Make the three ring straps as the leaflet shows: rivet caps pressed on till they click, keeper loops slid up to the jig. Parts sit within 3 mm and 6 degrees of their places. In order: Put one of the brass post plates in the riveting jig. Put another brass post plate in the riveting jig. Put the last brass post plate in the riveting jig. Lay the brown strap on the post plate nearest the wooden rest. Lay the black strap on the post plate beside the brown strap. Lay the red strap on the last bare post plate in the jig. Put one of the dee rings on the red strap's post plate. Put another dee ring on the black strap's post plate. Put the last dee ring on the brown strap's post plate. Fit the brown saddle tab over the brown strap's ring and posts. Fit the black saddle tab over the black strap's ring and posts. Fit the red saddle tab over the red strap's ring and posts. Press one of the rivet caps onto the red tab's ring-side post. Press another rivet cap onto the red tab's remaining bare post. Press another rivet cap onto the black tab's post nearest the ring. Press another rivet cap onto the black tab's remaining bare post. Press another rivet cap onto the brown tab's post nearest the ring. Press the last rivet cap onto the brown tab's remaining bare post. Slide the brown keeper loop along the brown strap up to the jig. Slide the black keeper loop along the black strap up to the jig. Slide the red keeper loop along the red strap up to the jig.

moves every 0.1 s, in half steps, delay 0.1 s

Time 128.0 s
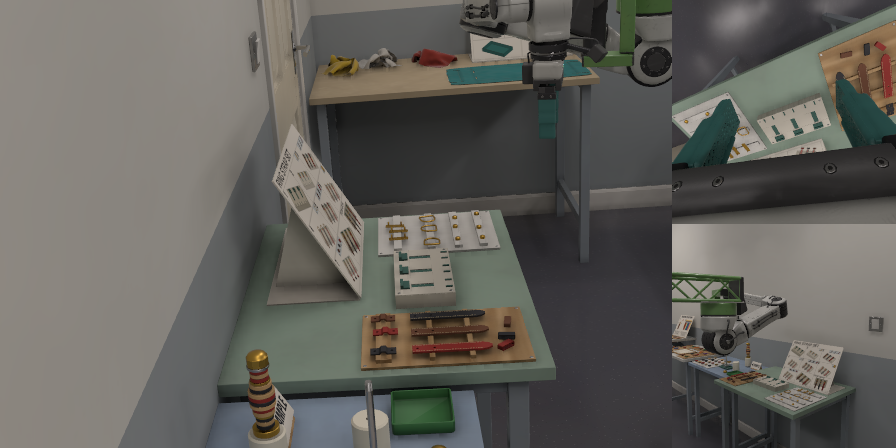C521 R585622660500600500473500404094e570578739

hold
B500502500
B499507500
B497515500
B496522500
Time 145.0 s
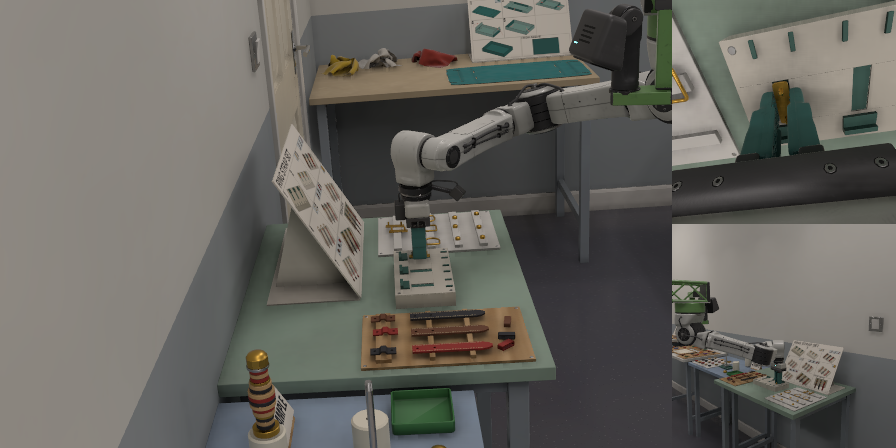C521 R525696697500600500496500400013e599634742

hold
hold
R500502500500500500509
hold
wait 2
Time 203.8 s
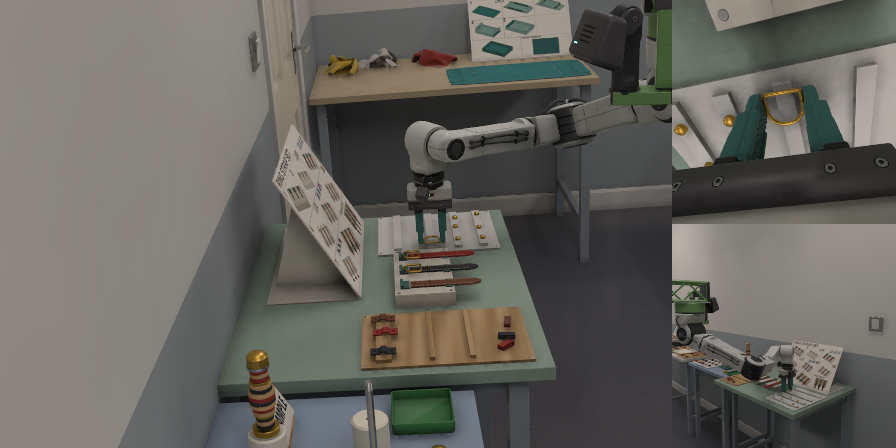C521 R534699724500600500400500507038e617645747

R486456426500448500500
R481468410500432500500
R480482401499422498500
R480490398500418500500e439480470
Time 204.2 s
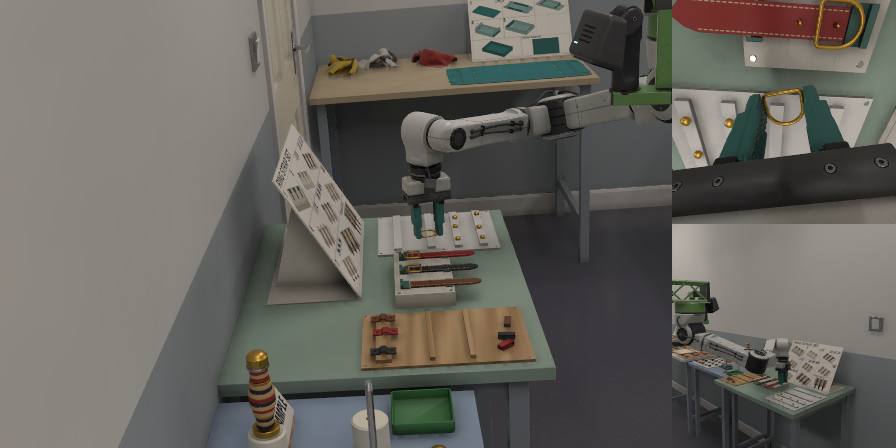C521 R531691711500600500404500473038e609640746

R479494397500418500500e439478468
R481498395500418500500e437480462
R479500397500420500500e434482454
R480500398500420500500e437484452
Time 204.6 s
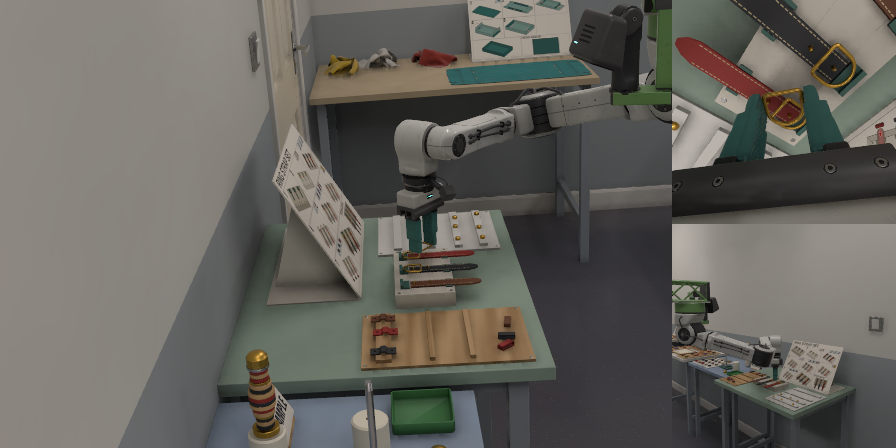C521 R526689689500600500435500424038e596635739

R481500403500424500500e442490448
R483504409497434500500e447492447
R486510426497452500500
R491514454500476500500
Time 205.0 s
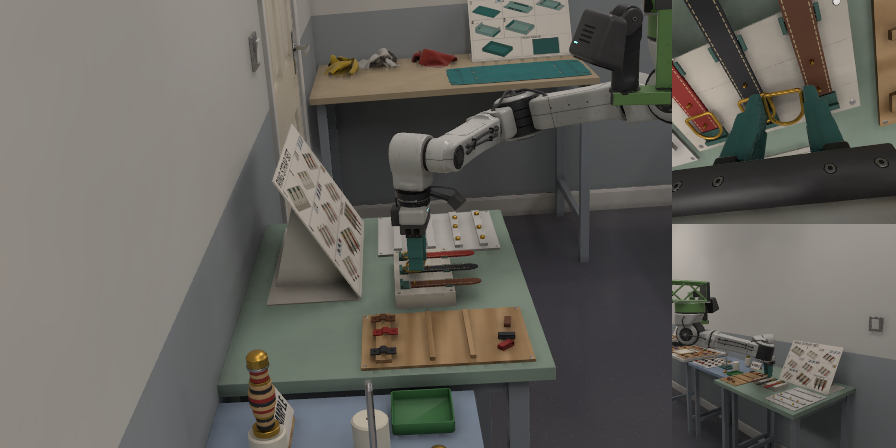C521 R522690669500600500484500401038e583633729

R496512478501492502500
R499508491
hold
hold
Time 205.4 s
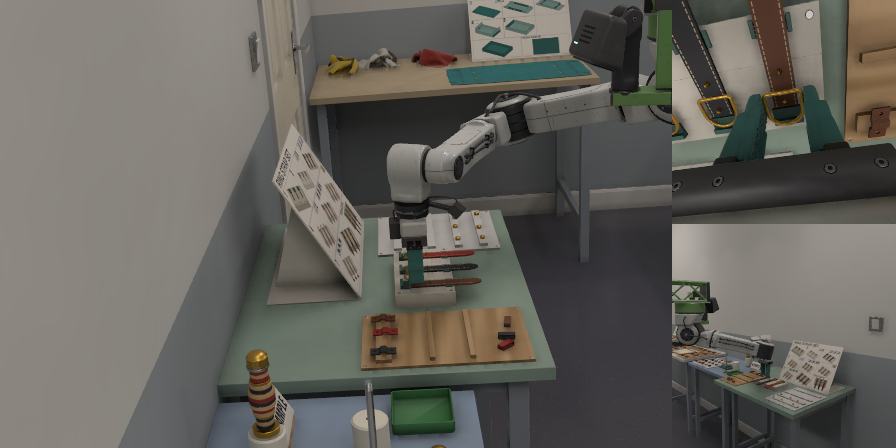C521 R520692662500600500496500400038e580633724

hold
R500506500
R500512500
R500516500
R500512500
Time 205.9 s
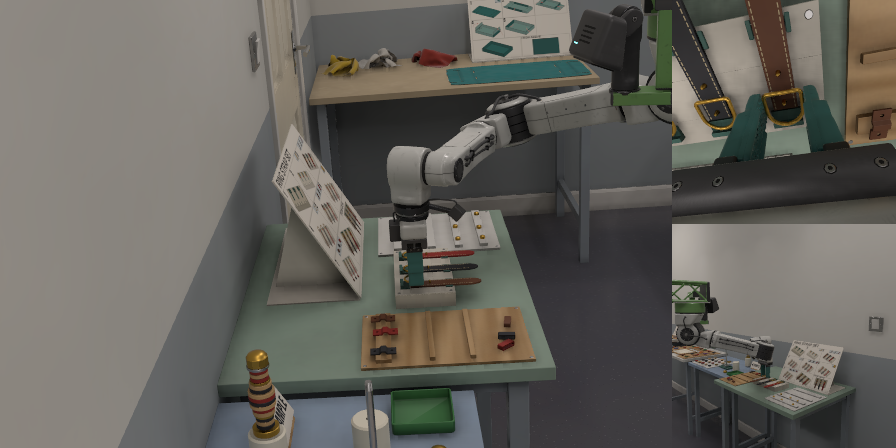C521 R520694662500600500495500400038e580634724

R500508500
hold
hold
hold
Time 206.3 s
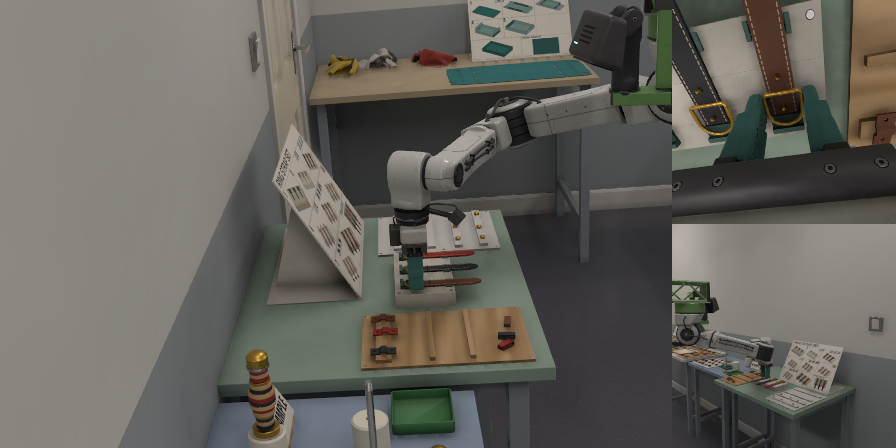C521 R520696662500600500495500400038e580636724

R501500502500500500508
hold
hold
hold
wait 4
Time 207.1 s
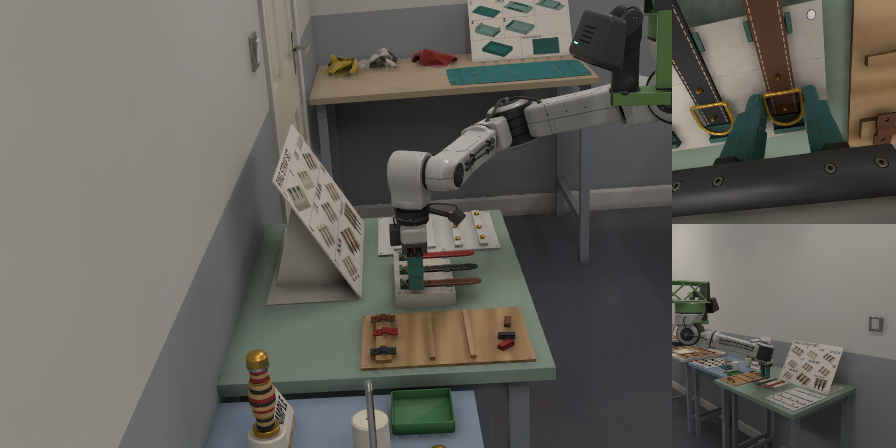C521 R520696662500600500495500400039e580636724

hold
hold
R500498500
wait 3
R500488500
R498476497
R491468484
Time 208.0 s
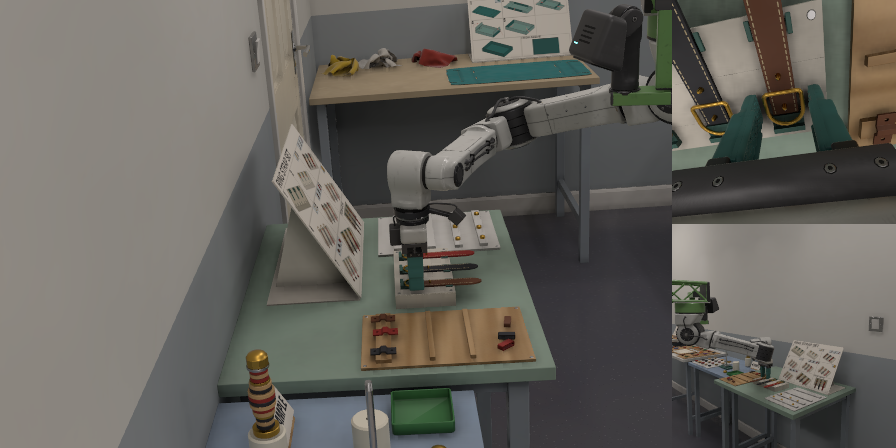C521 R520695662500600500495500400046e580635724

R479468468
R465476446e459478451
R452488428e452482431
R445496419e450490415
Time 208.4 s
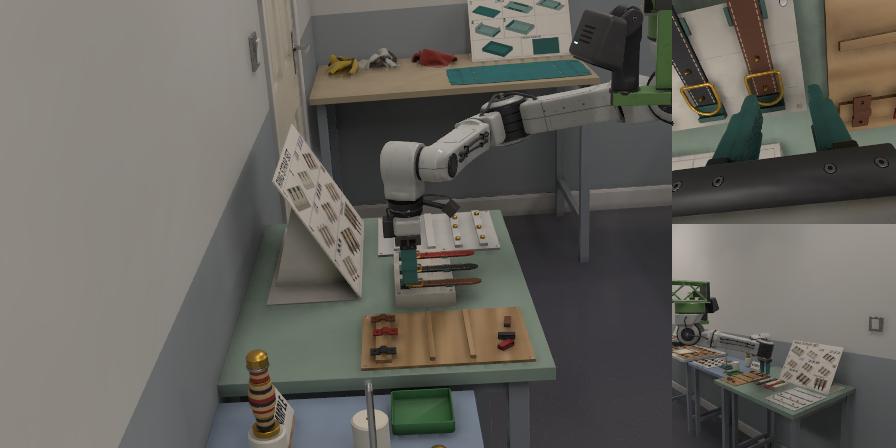C521 R516689656500600500495500400046e575632719

R448506419e456494413
R456518430e466500423
R467528448e477506438
R480528470
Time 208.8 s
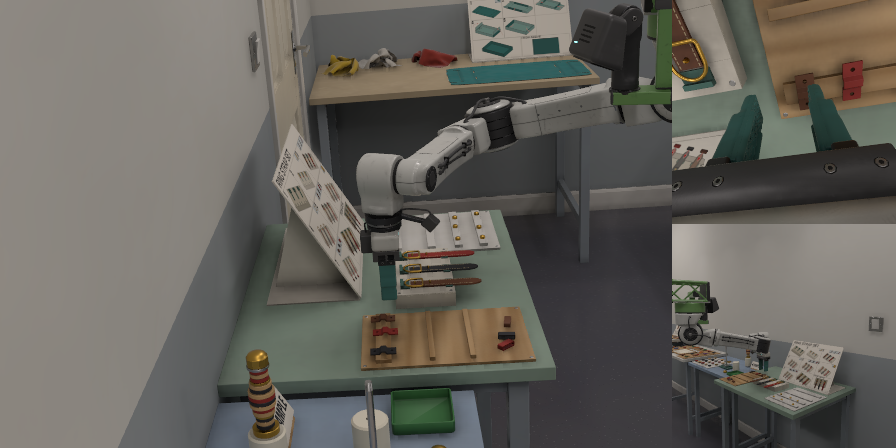C521 R505690640500600500495500400046e566630701

R491524487
R498514497
hold
hold
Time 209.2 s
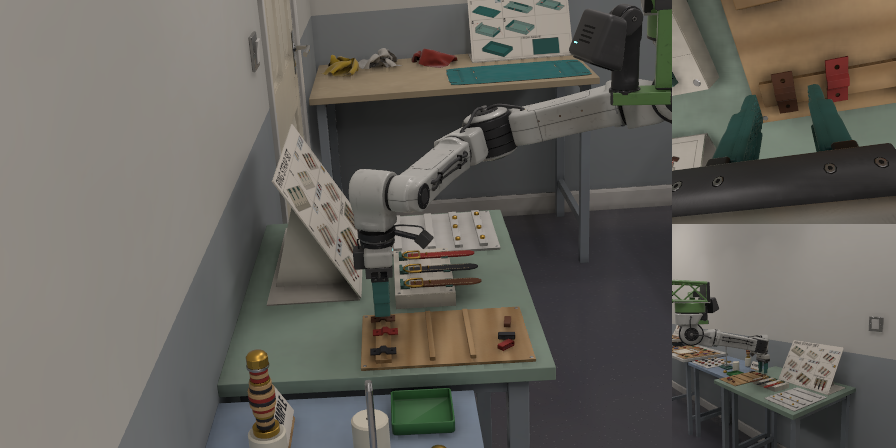C521 R502695636500600500495500400046e564632696

hold
R500510500
R500518500
R500520500
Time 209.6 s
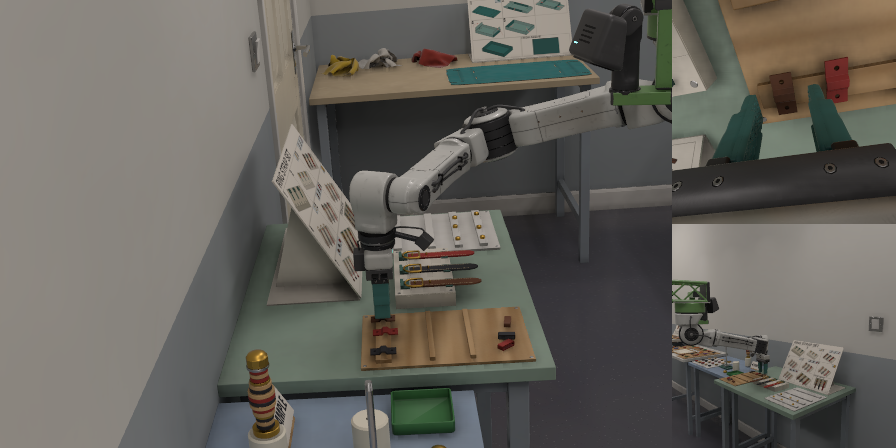C521 R502697636500600500495500400046e564632696

R500514500
R500508500
hold
hold
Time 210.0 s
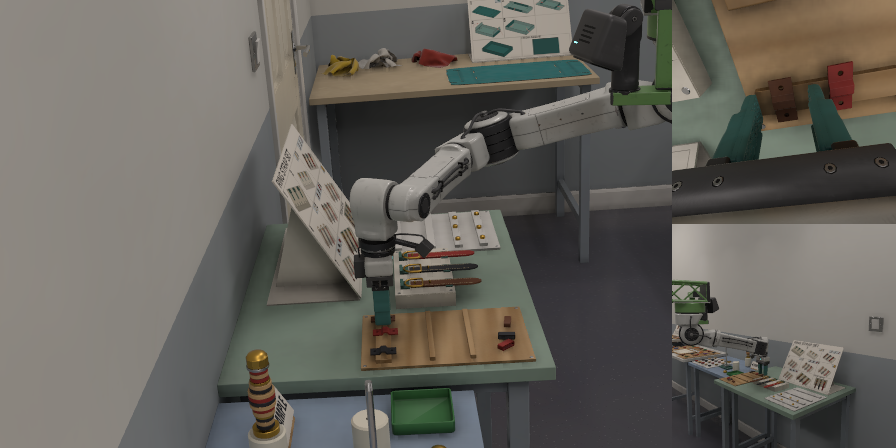C521 R502699636500600500495500400046e564634695

R500500500500500500472
hold
hold
hold
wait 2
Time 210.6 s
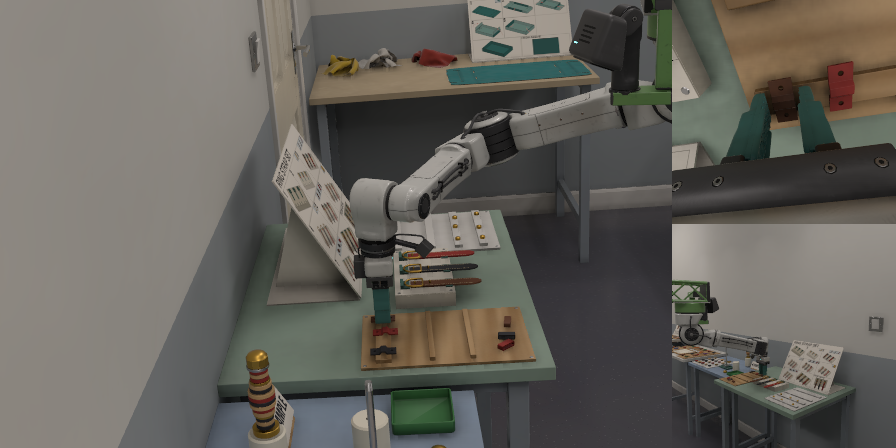C521 R502699636500600500495500400025e564634695

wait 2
R500496500
R500488500
R502476503
R511460515
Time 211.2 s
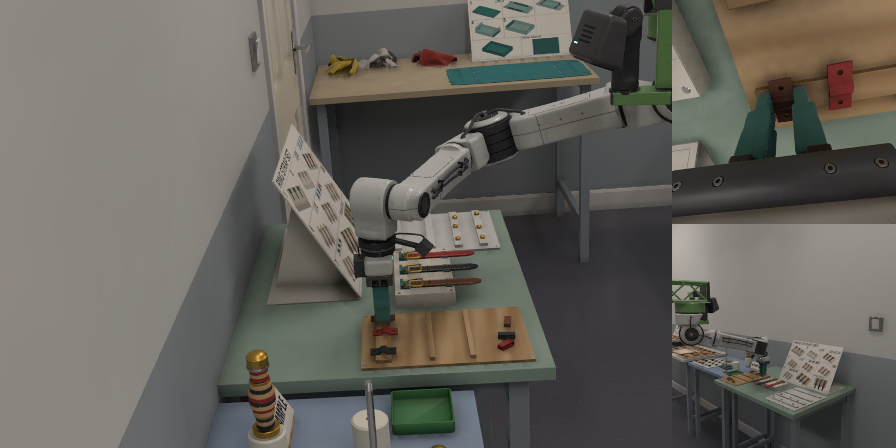C521 R502698636500600500495500400021e564634695

R522450526
R540456548e520482565
R553470565e533490582
R559486578e542498588
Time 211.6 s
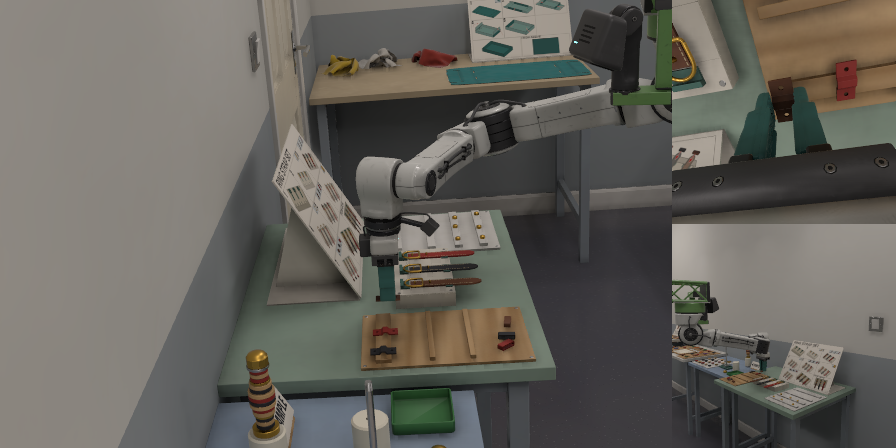C521 R507690642499600500496500400021e567631704

R561498577e550506585
R556504570e548508572
R547510557
R530514538
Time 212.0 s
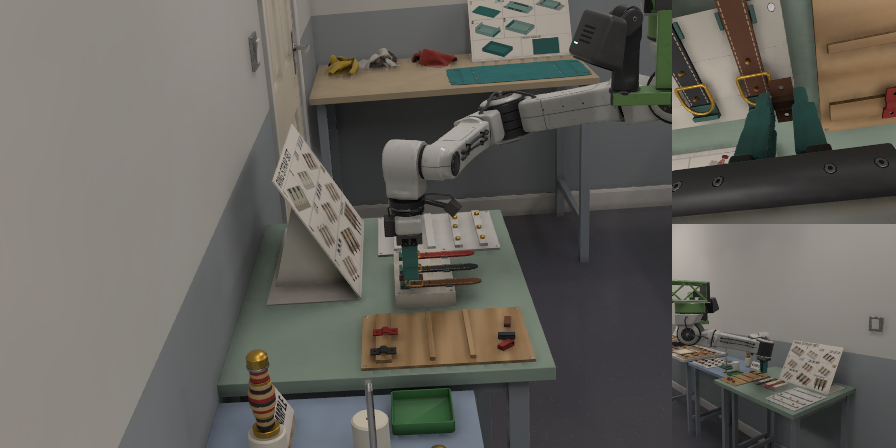C521 R519688657499600500496500400021e577631721

R517516520
R508510507
hold
hold
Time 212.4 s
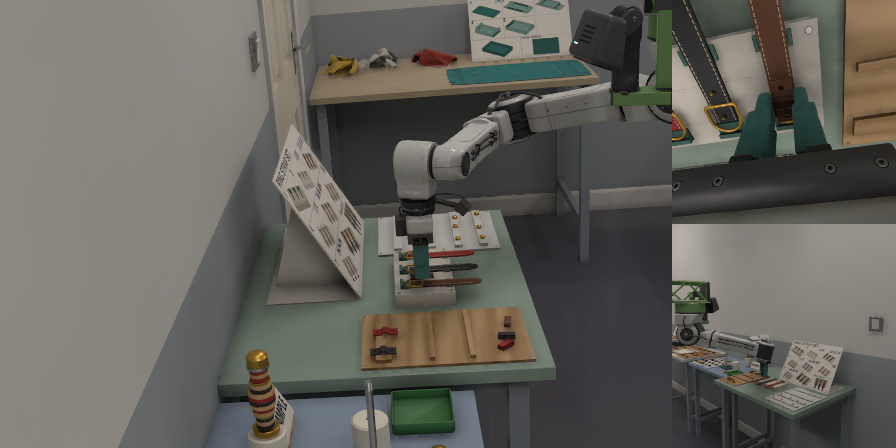C521 R523691662500600500496500400021e581633726

R500506500
R500514500
R500516500
R500512500
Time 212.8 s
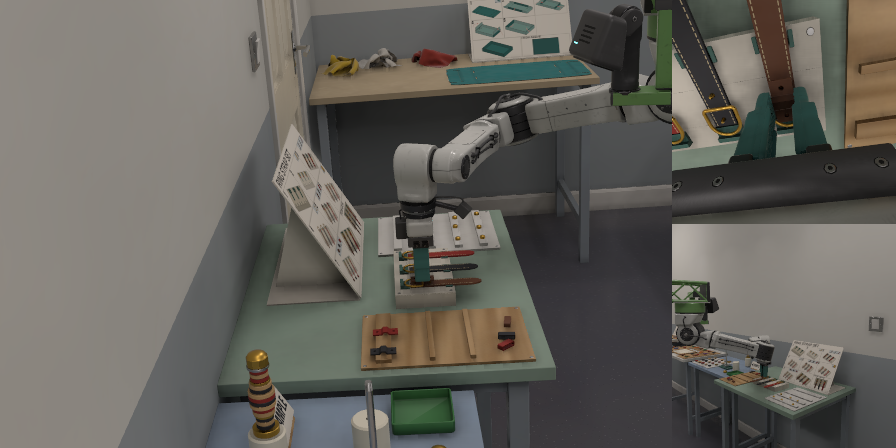C521 R523693662500600500495500400021e581634726

R500508500
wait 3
R502498499500500500510
R502498499500500500508
hold
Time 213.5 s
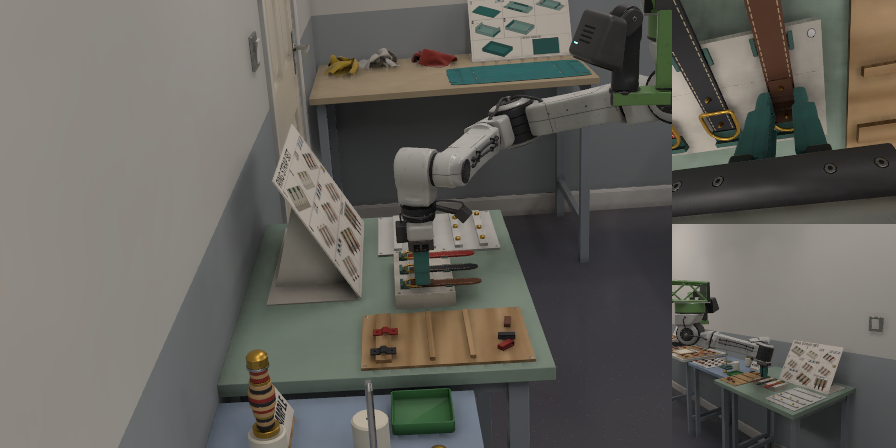C521 R523694662500600500495500400021e582635726

hold
hold
hold
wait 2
R500486500
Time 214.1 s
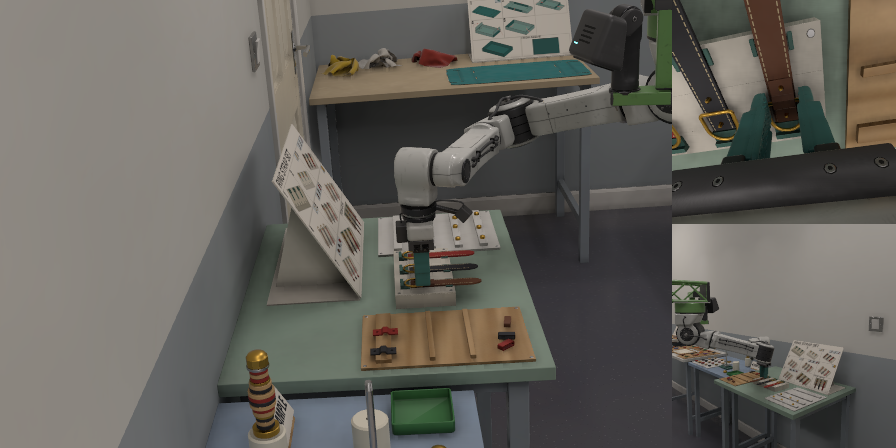C521 R524694662500600500495500400029e582635726

R499474496
R490472475
R481478450e464480462
R472486424
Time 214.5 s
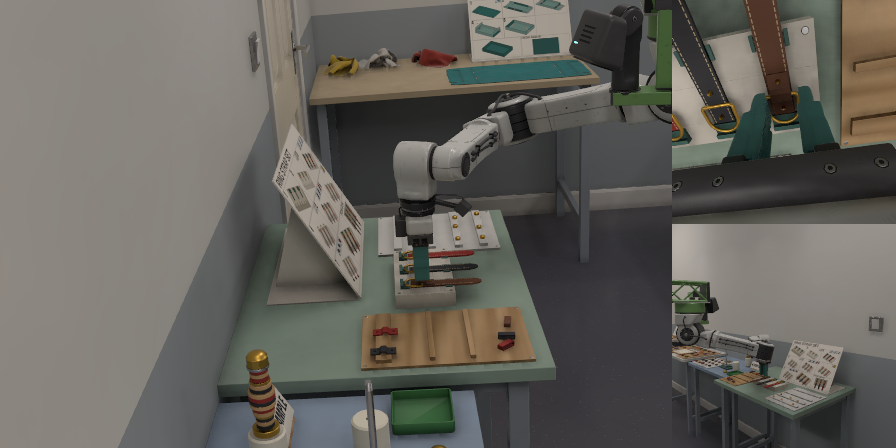C521 R523690660500600500495500400029e580633724

R464492407
R463498398
R463498398e454494407
R463500398e459490403
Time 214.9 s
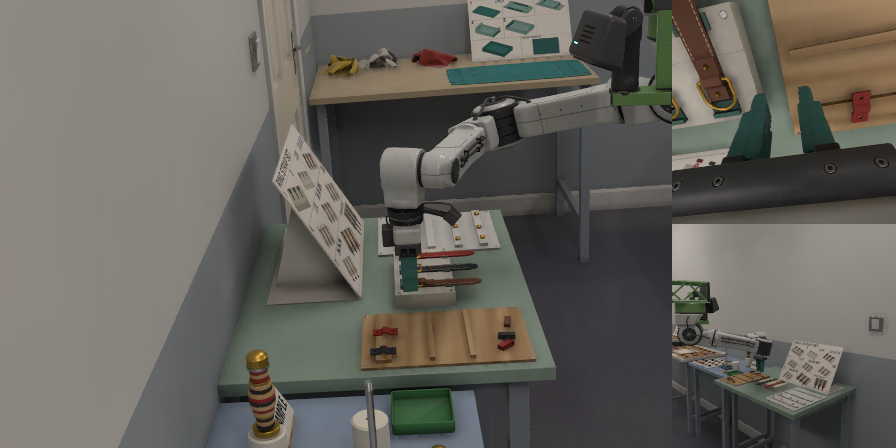C521 R515689642500600500495500400029e569632709

R462500397e464488400
R463504398e469492394
R462508401e478496392
R466516413e487498401
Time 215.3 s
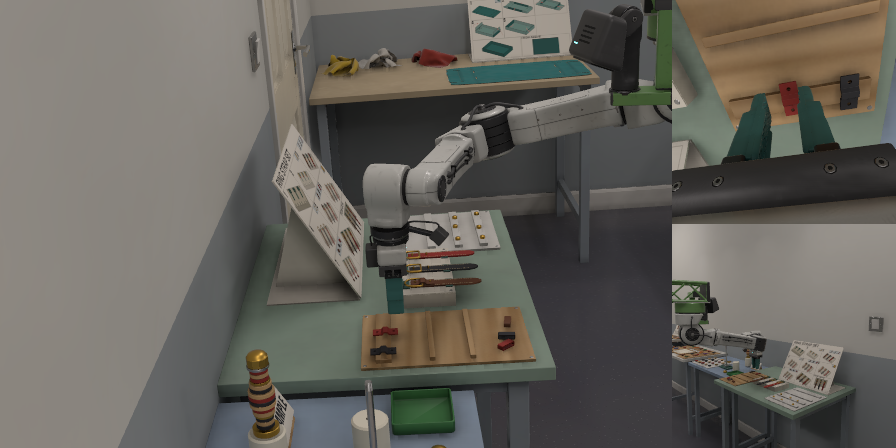C521 R507689621501600500495500400029e561629688

R474524430e493500416
R483526456
R492524479
R496514495
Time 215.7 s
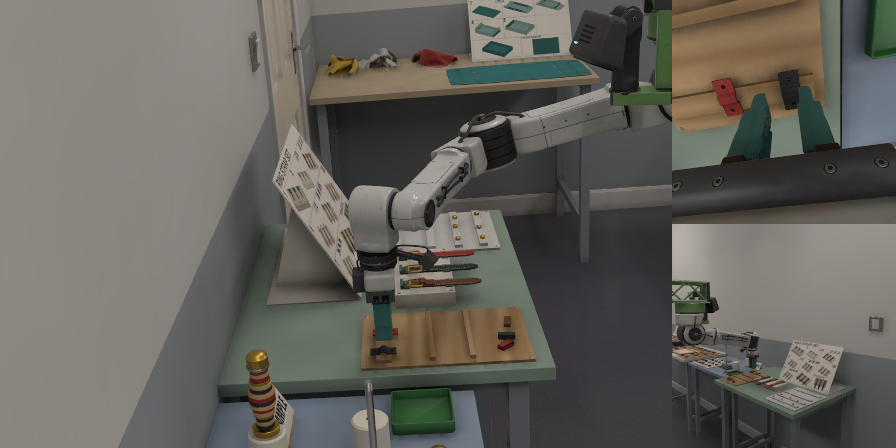C521 R501693606501600500495500400029e559629670

R499506498
hold
hold
hold
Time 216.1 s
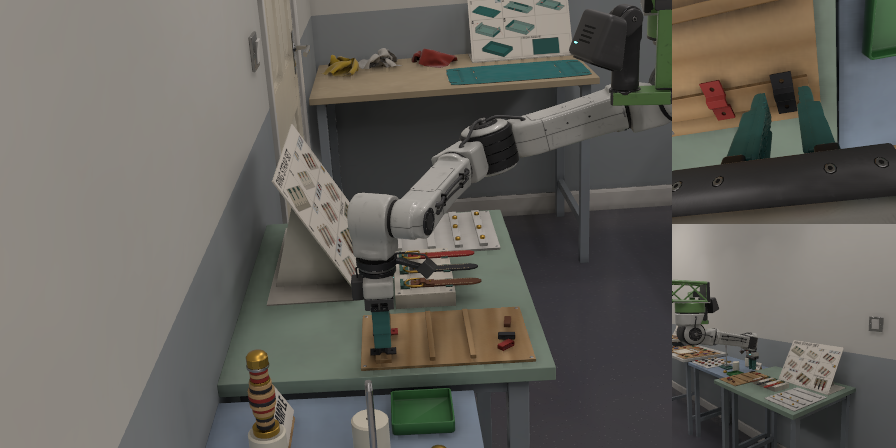C521 R501695605500600500495500400029e559630668

R500508500
R500518500
R500520500
R500514500
hold
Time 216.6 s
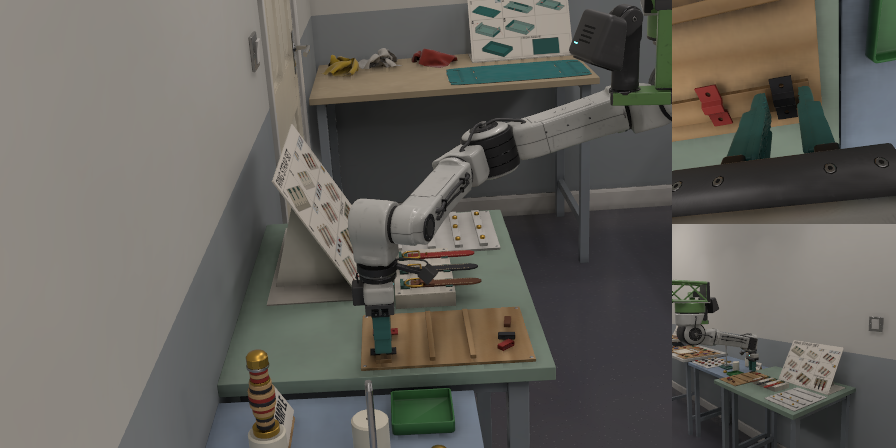C521 R501698605500600500495500400029e560632668

R500502500
hold
hold
R501500502500500500489
hold
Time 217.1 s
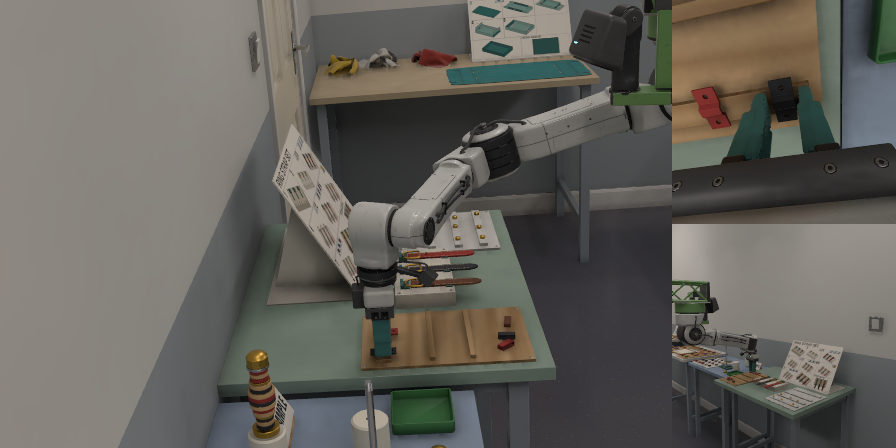C521 R501699605500600500495500400029e560632667

hold
hold
hold
hold
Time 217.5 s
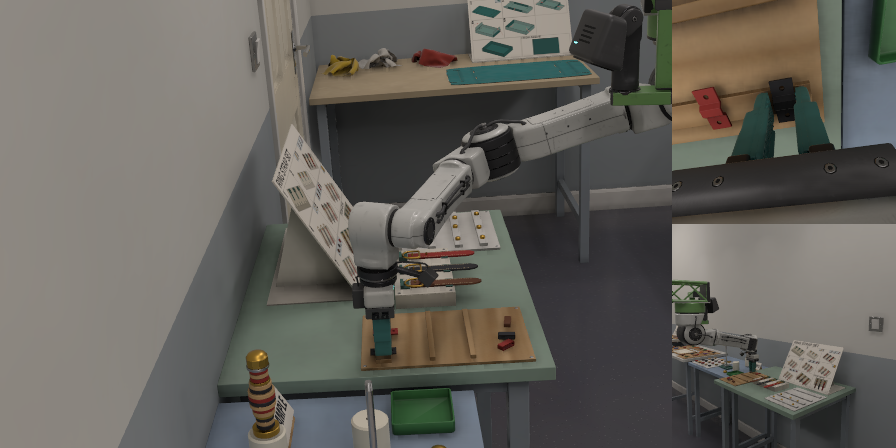C521 R501699605500600500495500400021e560633668

R500496500
R500486500
R503472508
R509460533
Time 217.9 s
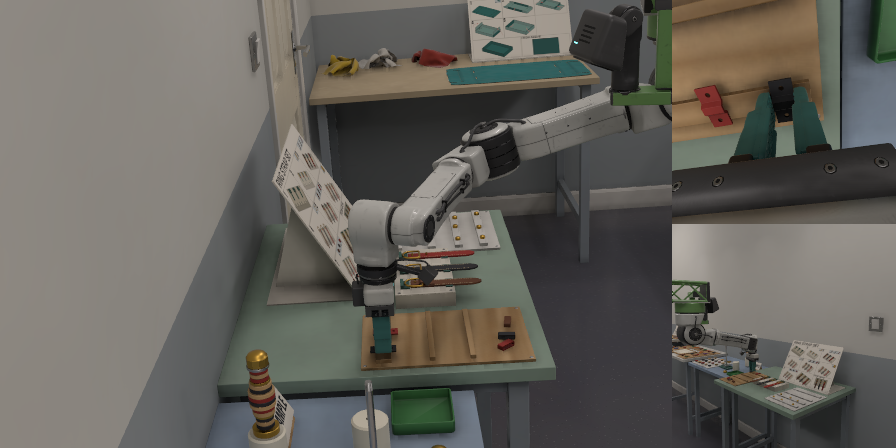C521 R501698605500600500495500400021e560632668

R518454561e501482579
R525462586e507486601
R530474599e517498609
R533486607e526504610
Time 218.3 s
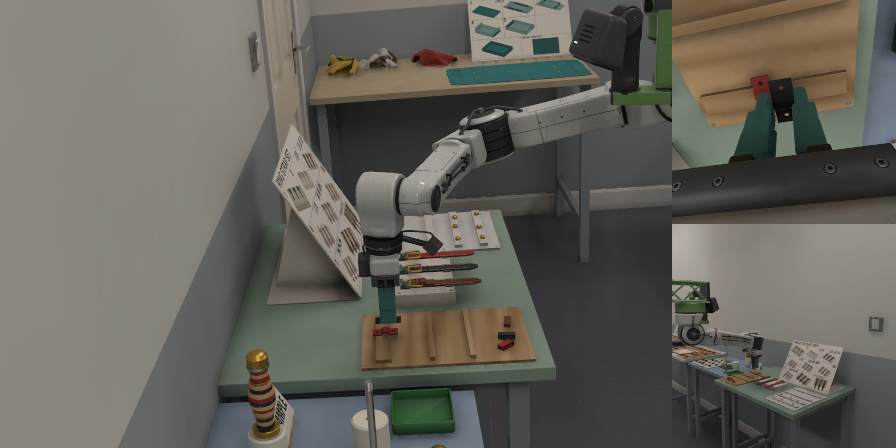C521 R505690619499600500495500400021e560629682

R533492610e533506607
R533498610e540508602
R533498610e544504597
R532498608e548502593
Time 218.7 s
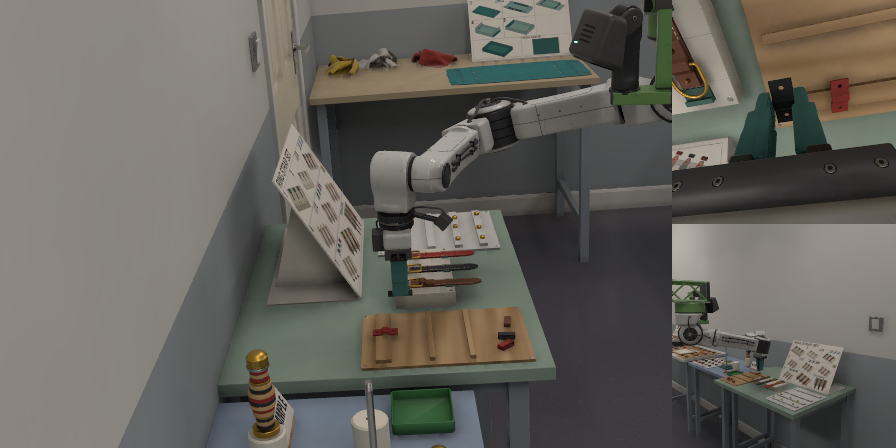C521 R512688641499600500496500400021e567630705

R532498608e552500588
R532502608e559506584
R533502607e558502576
R531504596
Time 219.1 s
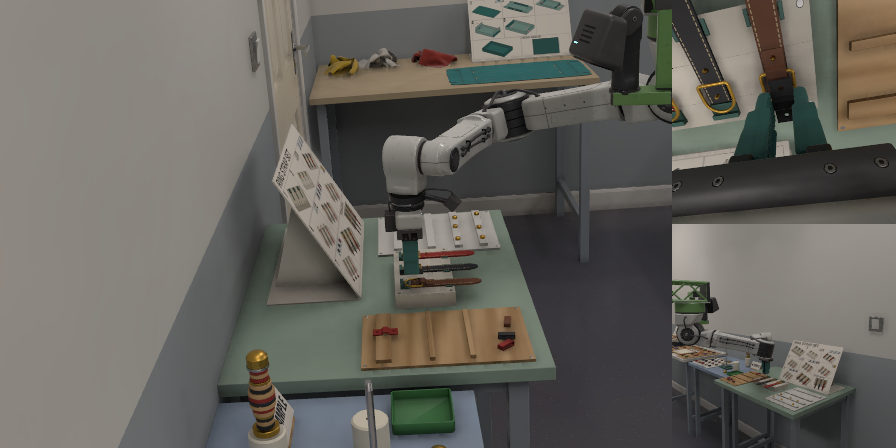C521 R519688664500600500495500400021e578631723

R525506581
R516512555
R508514531
R504510512
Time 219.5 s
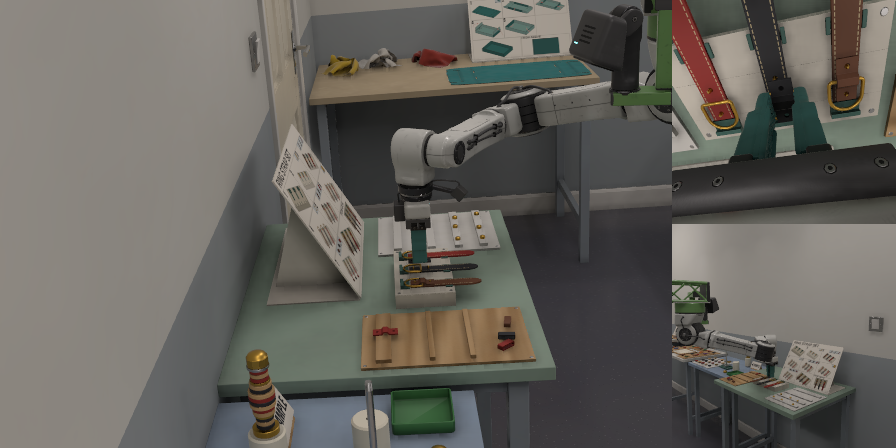C521 R524690679500600500496500400021e589632734

hold
hold
hold
R502506499
R502514499
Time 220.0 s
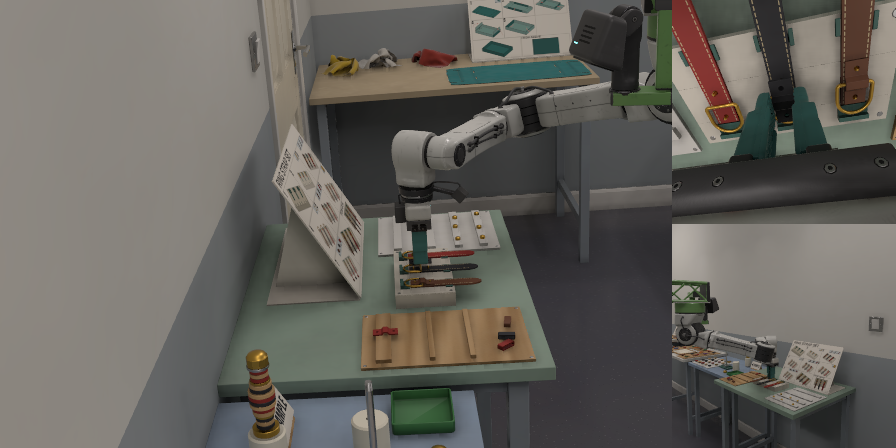C521 R524691680500600500495500400021e590633735

R502516499
R500514500
hold
hold
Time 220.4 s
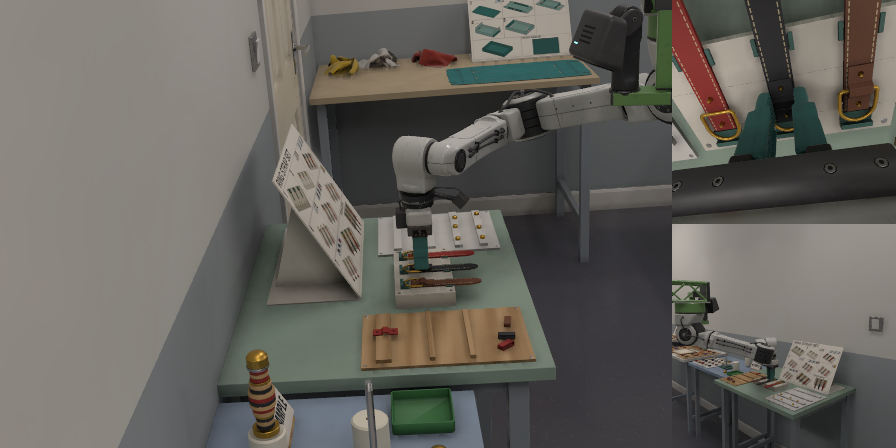C521 R524694680500600500495500400021e590635735

hold
R500500500500500500510
R500500500500500500508
hold
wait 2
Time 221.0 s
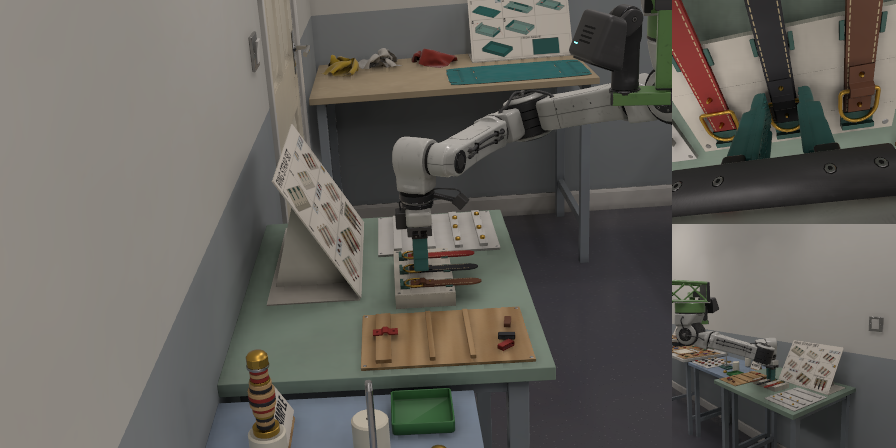C521 R524694680500600500495500400030e590635735

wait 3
R500486500
R498474494e494478502
R491470474
R482476449
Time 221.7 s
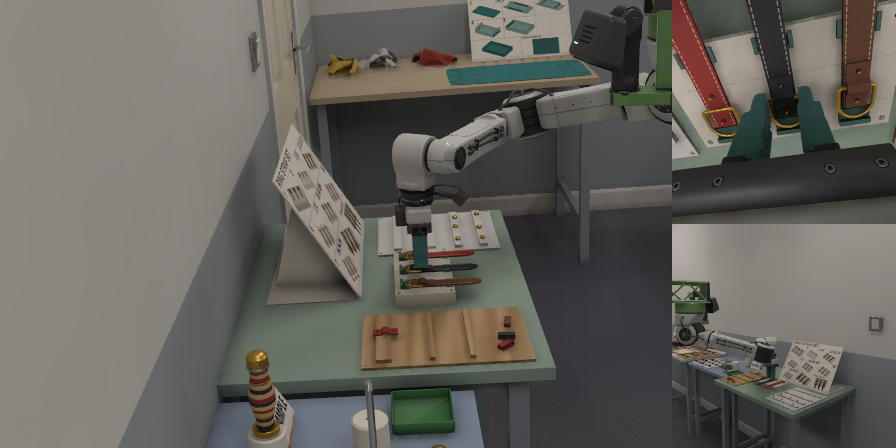C521 R524692679500600500495500400029e590633735

R473486423
R467492408500498500500
R464498400e440494425
R463498398e444494420
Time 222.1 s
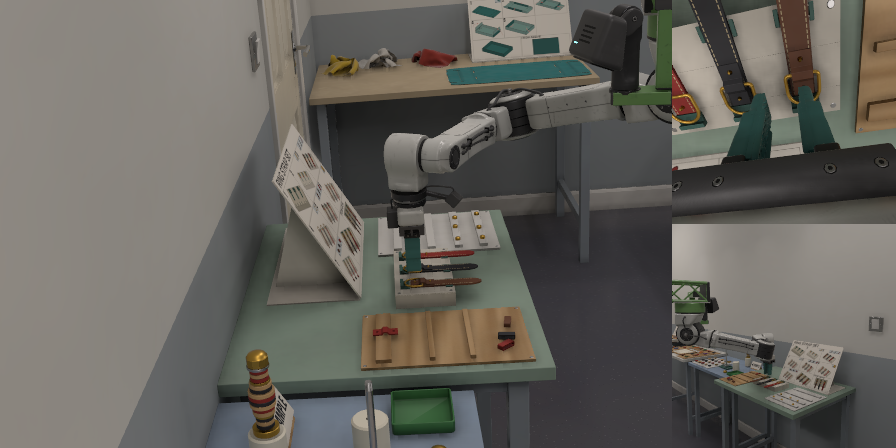C521 R519688665500600500496500400029e580632725

R463500398e447496415
R464502397e452496411
R464504400e456492409
R465508402498498501500e463494408
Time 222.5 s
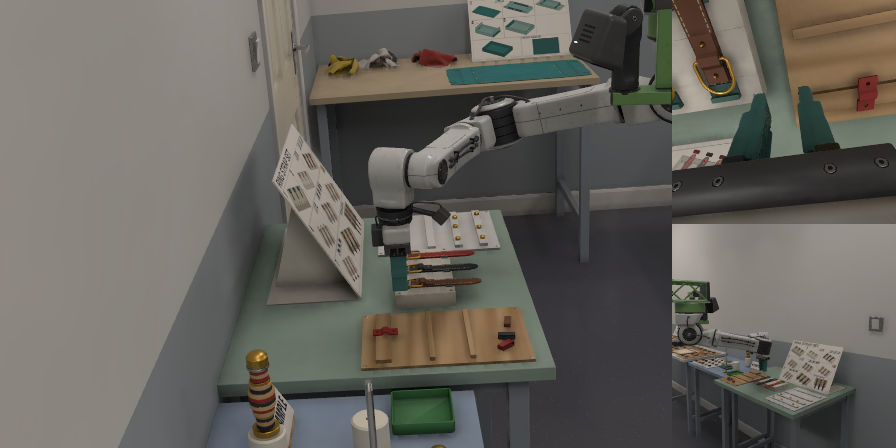C521 R511689644501600500496500400029e568631707

R469518414
R475522429
R484526455
R493524478
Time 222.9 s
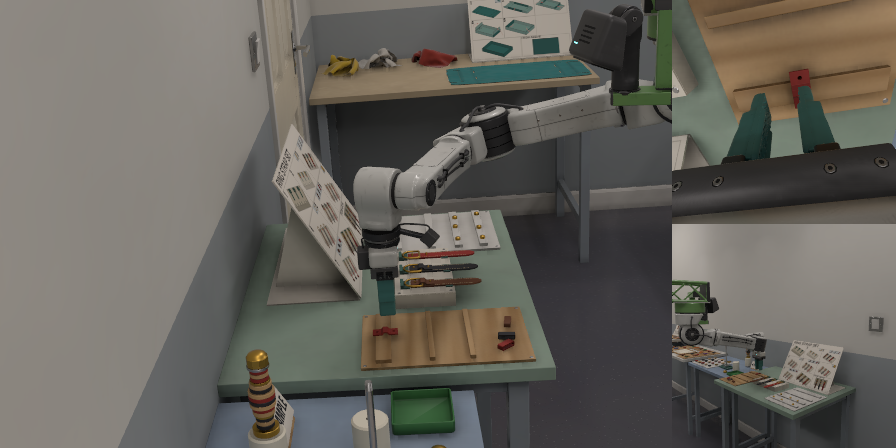C521 R504692626501600500497500400029e562631689

R498514494
hold
hold
hold
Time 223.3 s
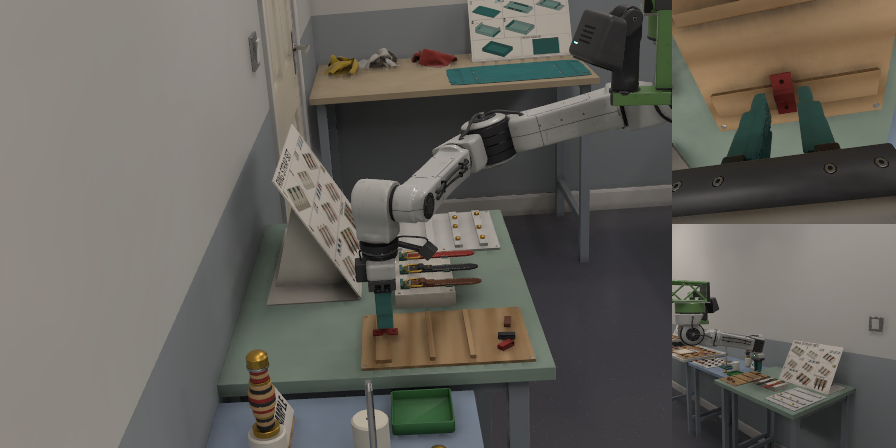C521 R503695623500600500497500400029e561632686

R498510501
R498518501
R500520500
R502514499
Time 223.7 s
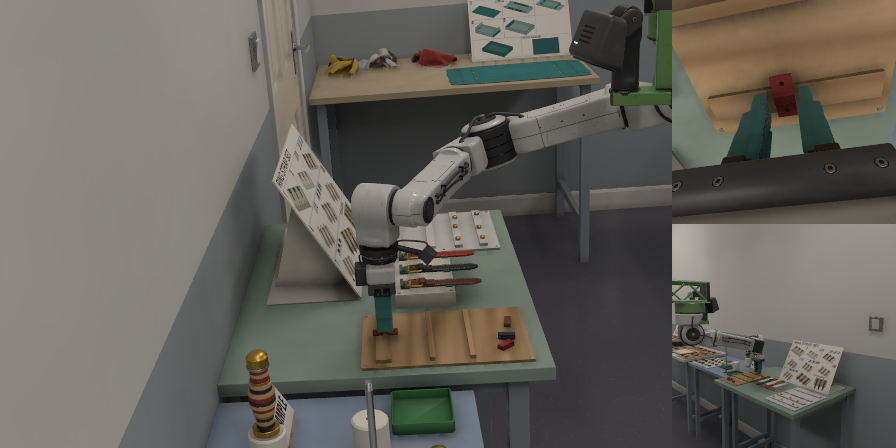C521 R503698623500600500497500400029e562633686

R500508500
R500502500
hold
hold
R500500500500500500489
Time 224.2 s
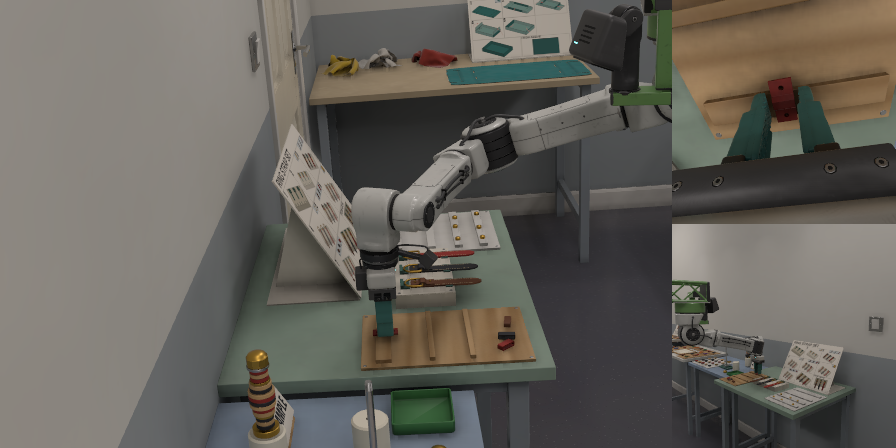C521 R503699623500600500497500400029e562634685

hold
hold
hold
hold
hold
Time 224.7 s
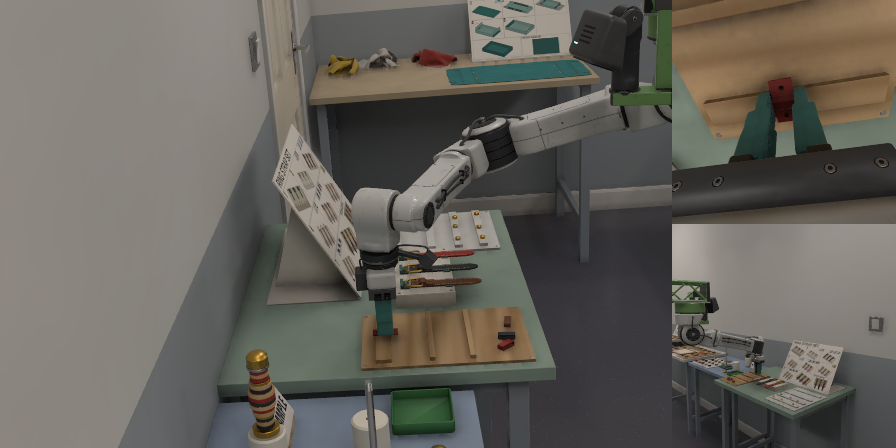C521 R503699623500600500497500400021e562635685

R501492502
R502478503
R504464519e500480524
R511456546e506476552
R521460576e515482578
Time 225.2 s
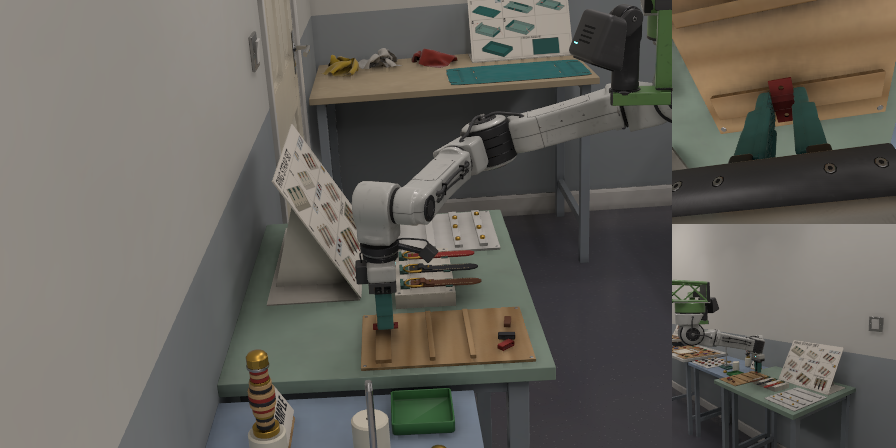C521 R503695624500600500497500400021e562633687

R527470594e527494592
R531480604e534496594
R531488606e541498594
R532494608502502499500e548502589
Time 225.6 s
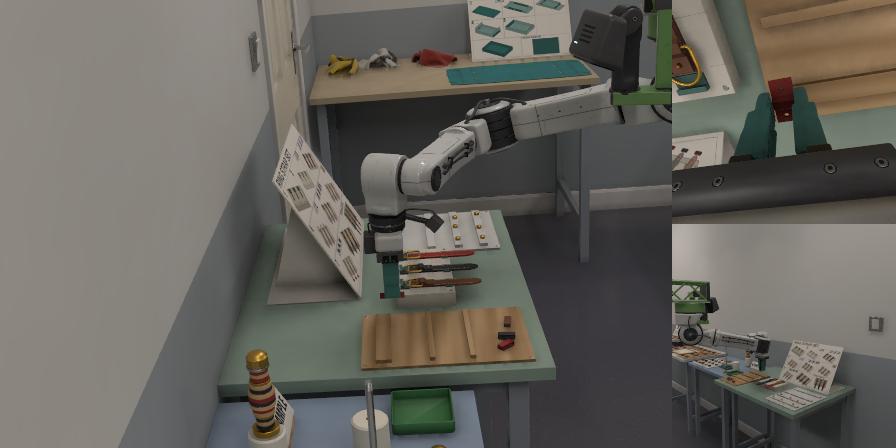C521 R508689642499600499497499400021e567630706

R532498608e551504584
R532498608e556504580
R529500608e558500576
R531498606e562500571
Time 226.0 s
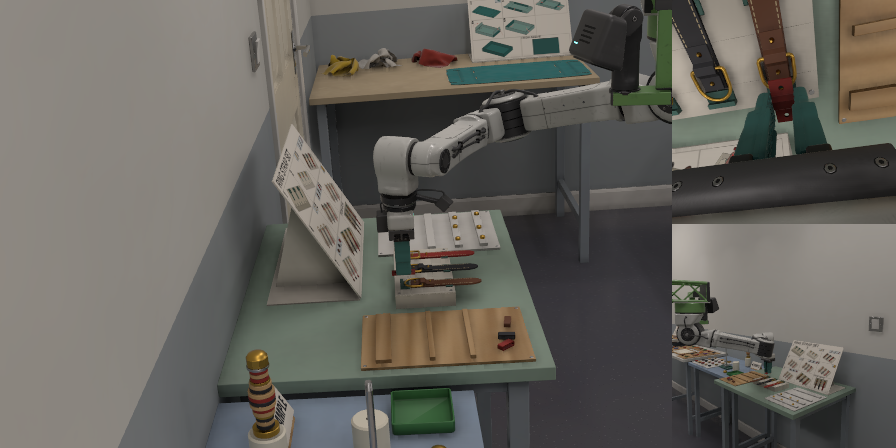C521 R515688665500600500496500400021e579631724

R531500606e563498566
R529502600e562500558
R524506591e554500547
R521510569e542502534
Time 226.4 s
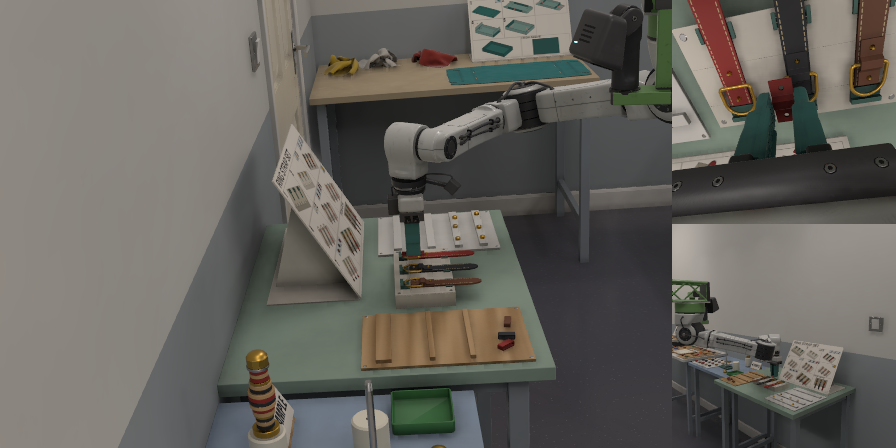C521 R522688687500600500496500400021e592631737

R513514542
R507514520
hold
R500500503
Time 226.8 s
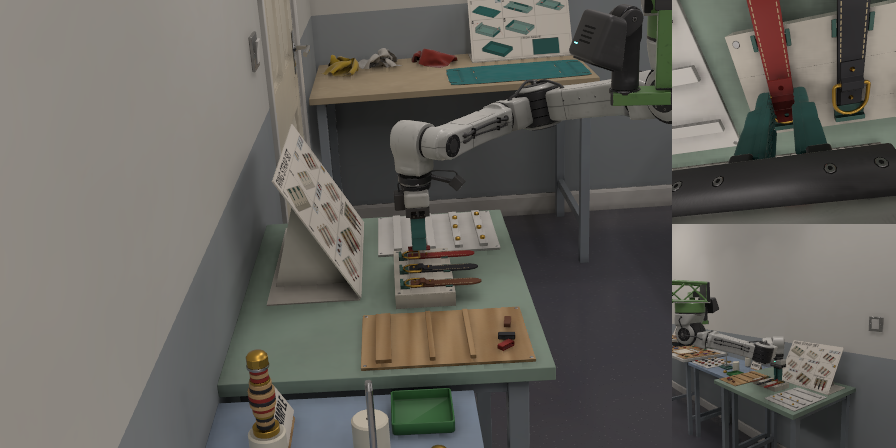C521 R525691697500600500496500400021e598632742

hold
hold
R500506500
R500512500
